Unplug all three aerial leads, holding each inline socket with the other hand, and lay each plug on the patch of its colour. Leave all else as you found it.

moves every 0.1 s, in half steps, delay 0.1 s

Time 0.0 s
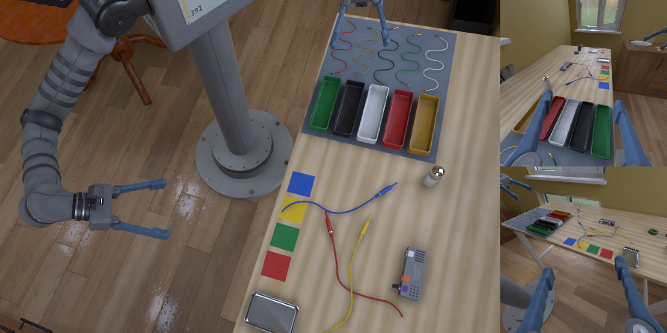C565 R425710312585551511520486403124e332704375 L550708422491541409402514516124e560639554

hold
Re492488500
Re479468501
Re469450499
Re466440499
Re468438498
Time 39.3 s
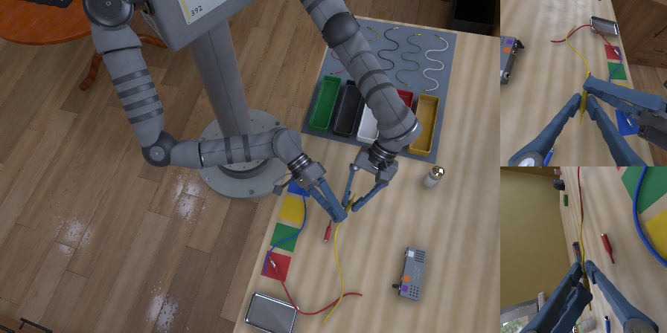C565 R533752314557535426469593520007e413718357 L538751323459578452414486549011e538705434

R482500473
R477500461
R472502453 L506502506
R469502447499504501500 L507502507501500499500
R470500451
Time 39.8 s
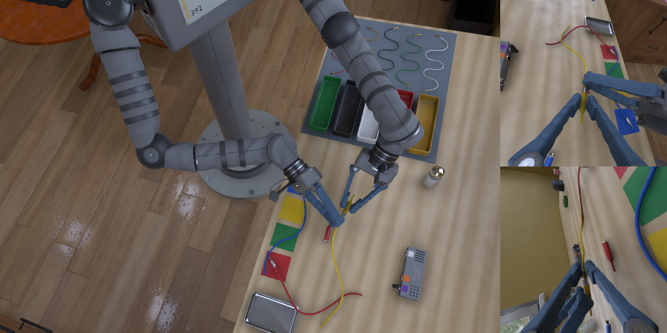C565 R530752310558536427469593520007e410717355 L537751322457577452416486552011e538702432

R481500466
R491500484
hold
hold
hold
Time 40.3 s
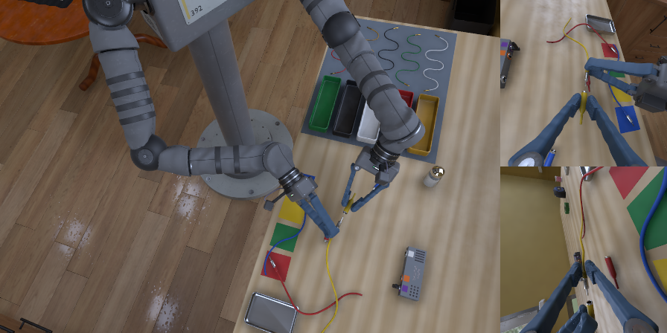C565 R526752304557535426469593520007e407715353 L538751323458577453416486552011e538703433

R496498501501498504500 L507504493497496497500
R491494505503494511500 L515510486496490496500
R483488508502488523500 L528520474493480490500
R477486511503484533500e478452463 L536528463492474486500
R473486515506480538500e480442458 L542538457492470483500
R468490516506480541500e481440460 L539546460493472484500
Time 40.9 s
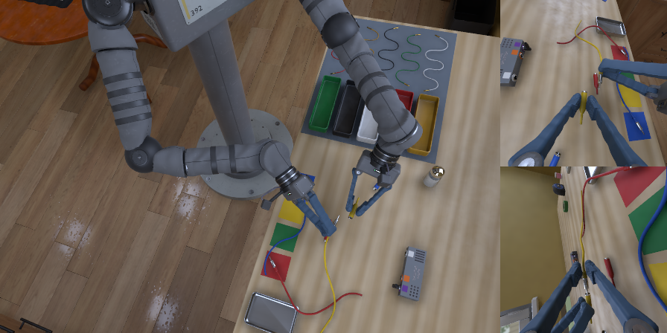C565 R523750305557544430455587518007e403708348 L543755318468578446410493543011e537704432

R468496519507478543500 L529546472495478489500
R467502520506478544500 L517544483
R468504522506478544500 L507534493
R468508522506480544500 L503524497499498499513
R468508522506480544500
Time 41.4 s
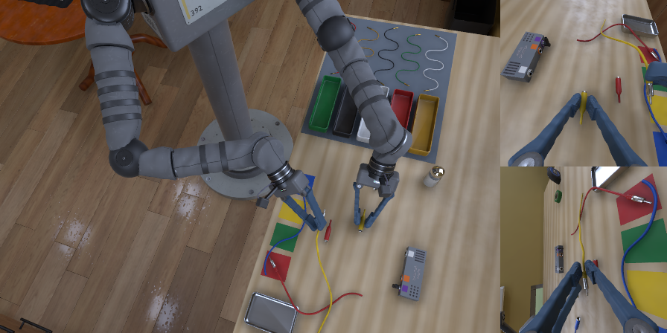C565 R516749309550563441427568511007e401697341 L548764313479578441405499532011e534704431

R468510522507480543500
R468508522507478543500
R468510522507478543500
R468510522506478544500
R468514522505480543500 L500502500
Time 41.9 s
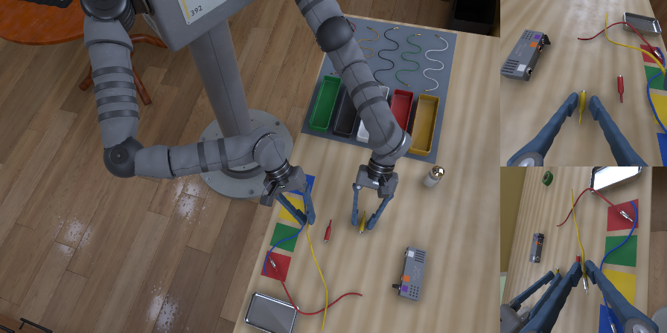C565 R510751313537578450410544501007e403691339 L548764313480578440405500532024e534704431

R470520520505480543500
R471528516505480543500 L500500500
R474534513506480541500 L501488504
R478540512505482537500 L503470511
R483542511505486528500 L503440530e537524545
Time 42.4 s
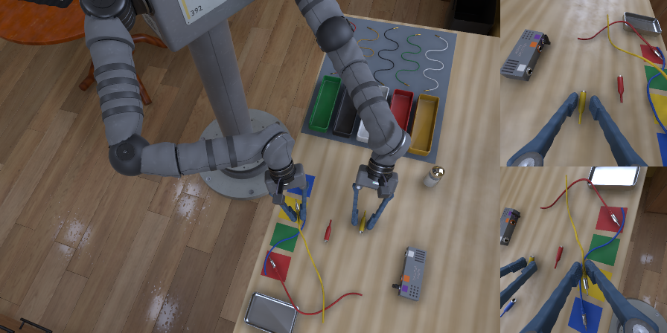C565 R503756318518588457402514487007e409687338 L548764314480578441405500532024e534705431

R490542507502492520500 L502424548500500500540
R494532503501496510500 L499426557500502500540e537538562
R499520501 L493438554499502501540e484552535
R499512501 L494450549499502501540e433562508
R499510501500500500514 L499456548501500501540e404560489
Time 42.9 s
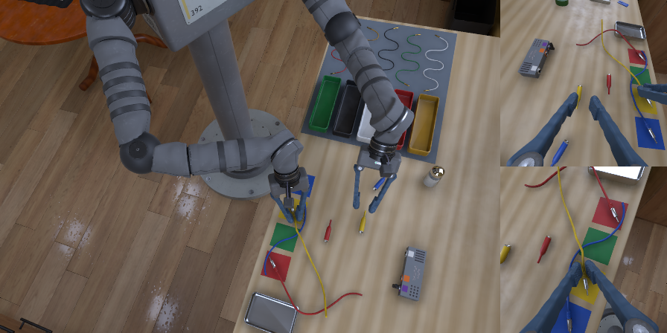C565 R501764319508591459402500480007e414688340 L548750323481578440405501532029e540712442

L503452558e386548476
L501444568e374532463
L500450566e385518463
L500464552e413502467
R501502499 L499482531e451496478
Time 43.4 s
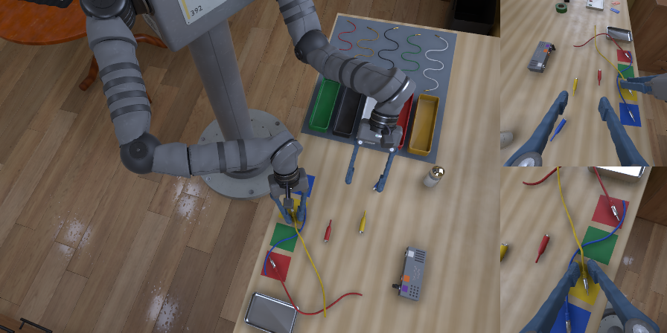C565 R501765319508591459402500480021e414689340 L547738335480577439405500532069e517722437

hold
hold
hold
hold
hold
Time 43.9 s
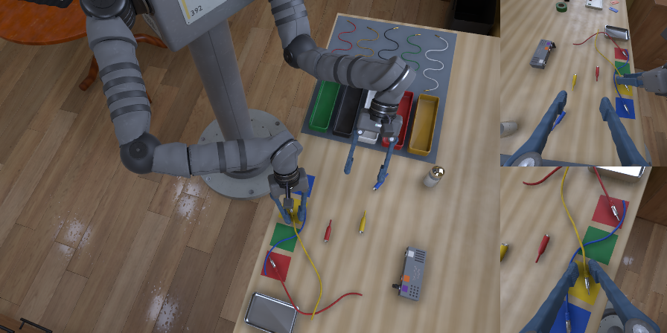C565 R501765319508591459402500480021e414689340 L547736339480578440405500532069e511722434

hold
hold
hold
hold
hold
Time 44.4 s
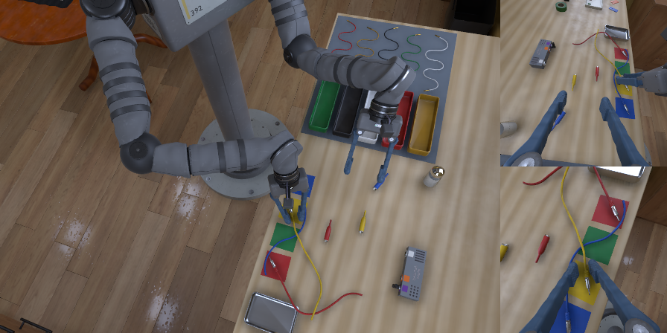C565 R501765319508591459402500480021e414689340 L547736339480578441405500532069e511722434

hold
hold
R500490503
R498476507
R497448517
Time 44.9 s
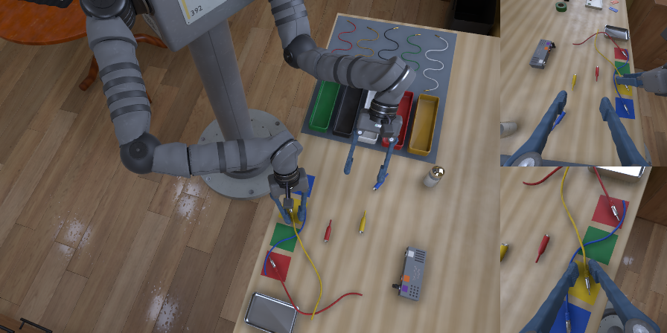C565 R501765319508591459402500480021e414689340 L547736339480578440405500532069e511722434

R495428527500500500540
R492408538500500500540
R489404546500500500540
R487406548500500500540
R486420543501500501540
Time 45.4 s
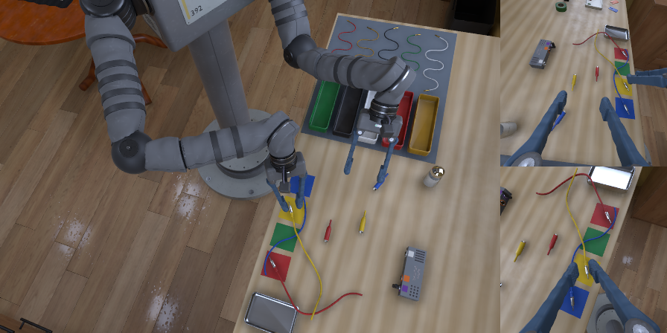C565 R499747327509591459402501480032e411679336 L547736339480578440405500532069e511722434

R491440534501500501525
R494460522
R497478511
hold
hold
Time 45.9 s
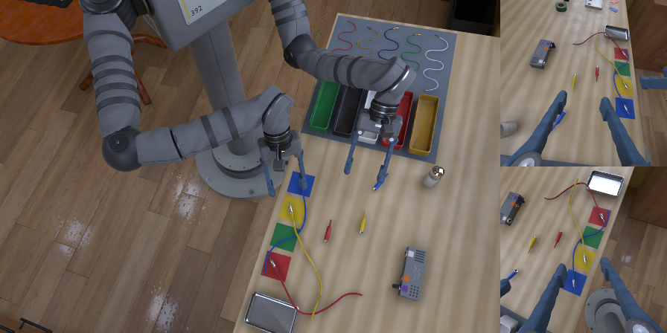C565 R497737332509591459402501480070e411674335 L547736339480578440405500532069e511722434

hold
hold
hold
hold
hold
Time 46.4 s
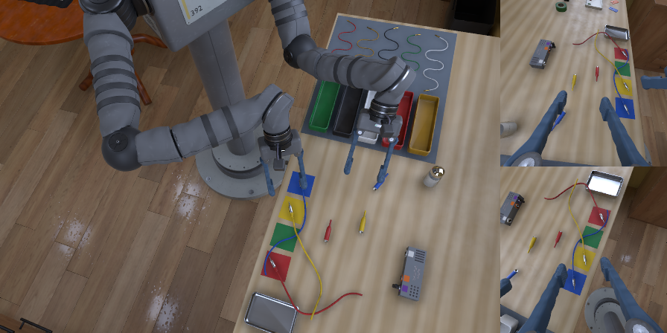C565 R497736332509591459402500480070e412673335 L547736339480578440405500532069e511722434

hold
hold
hold
hold
hold
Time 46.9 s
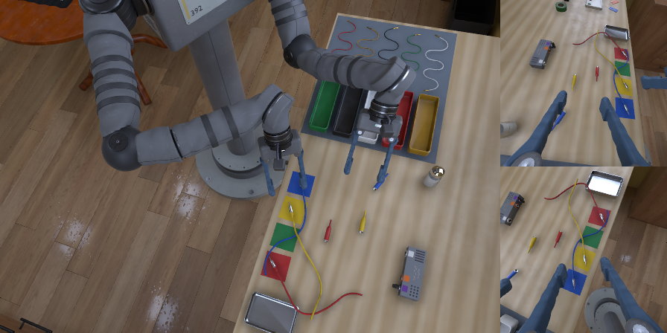C565 R497736332509591459402500480070e412673335 L547736339480578440405500532069e511722434

hold
hold
hold
hold
hold
hold
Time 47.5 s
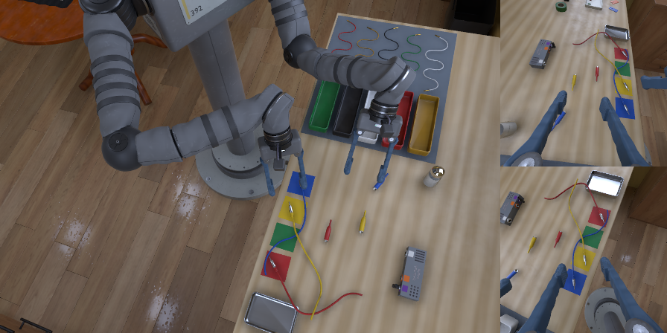C565 R497736332509591459402500480070e412673335 L547736339480578440405500532069e511722434

hold
hold
hold
hold
hold
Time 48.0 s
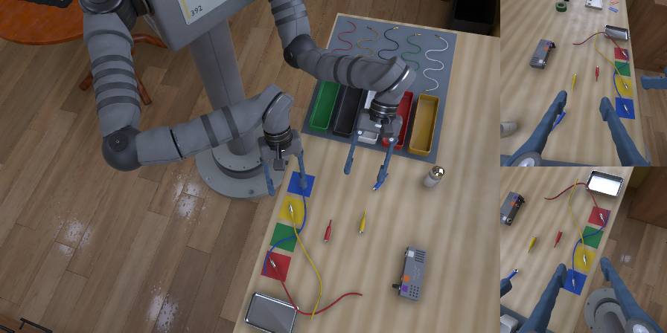C565 R497736332509591459402500480070e412673335 L547736339480578440405500532069e511722434

done
